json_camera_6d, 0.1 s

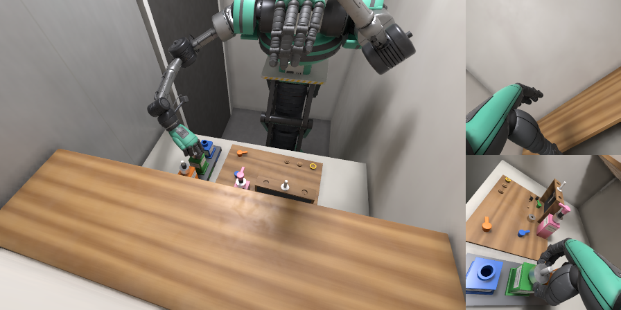R -154 -11 929, 7 61 79, 79 45 -42, 29, tips 14 25 124, 24 69 125, 6 69 125, -10 40 62, -21 39 56. L 87 -173 420, -7 92 40, 28 -36 89, 96, tips 15 12 123, 21 -106 124, 4 -106 125, -13 -107 122, -28 -104 102. Base. Camera 855, -8 -62 -78
{"right": {"position": [-0.154, -0.011, 0.929], "rotation": [0.613, -0.652, 0.446, 0.787, 0.452, -0.420], "gripper": 0.029, "thumb": [0.014, 0.025, 0.124], "index": [0.024, 0.069, 0.125], "middle": [0.006, 0.069, 0.125], "ring": [-0.010, 0.040, 0.062], "little": [-0.021, 0.039, 0.056]}, "left": {"position": [0.087, -0.173, 0.420], "rotation": [-0.957, -0.176, 0.231, 0.281, -0.363, 0.888], "gripper": 0.096, "thumb": [0.015, 0.012, 0.123], "index": [0.021, -0.106, 0.124], "middle": [0.004, -0.106, 0.125], "ring": [-0.013, -0.107, 0.122], "little": [-0.028, -0.104, 0.102]}, "base": [0.000, 0.000, 0.000]}

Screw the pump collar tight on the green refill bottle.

{"right": {"position": [-0.153, -0.010, 0.931], "rotation": [0.899, -0.385, 0.208, 0.431, 0.695, -0.576], "gripper": 0.014, "thumb": [0.016, 0.037, 0.121], "index": [0.023, 0.063, 0.124], "middle": [0.006, 0.063, 0.124], "ring": [-0.010, 0.040, 0.059], "little": [-0.020, 0.039, 0.055]}, "left": {"position": [0.088, -0.172, 0.420], "rotation": [-0.957, -0.176, 0.230, 0.280, -0.363, 0.888], "gripper": 0.096, "thumb": [0.015, 0.012, 0.123], "index": [0.021, -0.106, 0.124], "middle": [0.004, -0.106, 0.125], "ring": [-0.013, -0.107, 0.122], "little": [-0.028, -0.104, 0.102]}, "base": [0.000, 0.000, 0.000]}
